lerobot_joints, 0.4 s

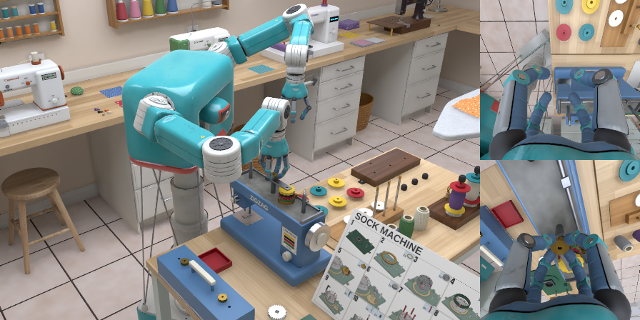R joints 77 51 -64 120 -89 94 -87, 371 -150 278, 0 1 -100, 99 -16 0, 20, tips 0 -16 123, 16 0 123, 0 17 123, -17 0 123. L joints 111 50 -87 114 -67 79 94, 367 107 362, 0 0 -100, 98 19 1, 41, tips 0 27 123, 28 0 124, 0 -27 123, -28 0 123. Torso joints 502. Base. Camera 702 -1425 1058, -29 83 -49, 95 33 0
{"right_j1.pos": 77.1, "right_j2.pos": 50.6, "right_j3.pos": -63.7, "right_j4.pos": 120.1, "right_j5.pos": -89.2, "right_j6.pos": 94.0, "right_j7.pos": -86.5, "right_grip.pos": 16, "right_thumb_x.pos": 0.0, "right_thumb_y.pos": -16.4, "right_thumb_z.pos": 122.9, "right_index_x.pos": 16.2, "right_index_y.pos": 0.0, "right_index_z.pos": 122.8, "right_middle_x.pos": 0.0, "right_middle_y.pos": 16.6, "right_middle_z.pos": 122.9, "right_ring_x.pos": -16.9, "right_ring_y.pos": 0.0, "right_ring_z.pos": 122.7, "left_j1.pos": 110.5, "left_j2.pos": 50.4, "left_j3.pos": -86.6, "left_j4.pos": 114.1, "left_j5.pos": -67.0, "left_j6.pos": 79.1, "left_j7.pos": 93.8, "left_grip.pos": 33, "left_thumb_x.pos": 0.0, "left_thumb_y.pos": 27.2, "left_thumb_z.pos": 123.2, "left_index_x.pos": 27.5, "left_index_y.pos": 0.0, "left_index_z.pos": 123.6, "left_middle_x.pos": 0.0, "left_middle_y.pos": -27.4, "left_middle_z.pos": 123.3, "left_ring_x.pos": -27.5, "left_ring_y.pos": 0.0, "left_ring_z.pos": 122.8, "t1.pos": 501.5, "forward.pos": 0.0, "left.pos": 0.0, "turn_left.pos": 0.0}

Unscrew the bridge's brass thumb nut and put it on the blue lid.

{"right_j1.pos": 77.3, "right_j2.pos": 50.8, "right_j3.pos": -64.1, "right_j4.pos": 120.2, "right_j5.pos": -89.2, "right_j6.pos": 93.8, "right_j7.pos": -138.1, "right_grip.pos": 4, "right_thumb_x.pos": 0.0, "right_thumb_y.pos": -6.3, "right_thumb_z.pos": 117.4, "right_index_x.pos": 2.2, "right_index_y.pos": 0.0, "right_index_z.pos": 115.8, "right_middle_x.pos": 0.0, "right_middle_y.pos": 3.2, "right_middle_z.pos": 116.0, "right_ring_x.pos": -3.4, "right_ring_y.pos": 0.0, "right_ring_z.pos": 115.7, "left_j1.pos": 110.5, "left_j2.pos": 50.3, "left_j3.pos": -86.7, "left_j4.pos": 114.0, "left_j5.pos": -67.1, "left_j6.pos": 79.0, "left_j7.pos": 93.9, "left_grip.pos": 33, "left_thumb_x.pos": 0.0, "left_thumb_y.pos": 28.1, "left_thumb_z.pos": 123.2, "left_index_x.pos": 27.7, "left_index_y.pos": 0.0, "left_index_z.pos": 123.5, "left_middle_x.pos": 0.0, "left_middle_y.pos": -27.3, "left_middle_z.pos": 123.2, "left_ring_x.pos": -27.7, "left_ring_y.pos": 0.0, "left_ring_z.pos": 122.7, "t1.pos": 502.5, "forward.pos": 0.1, "left.pos": 0.0, "turn_left.pos": 0.0}
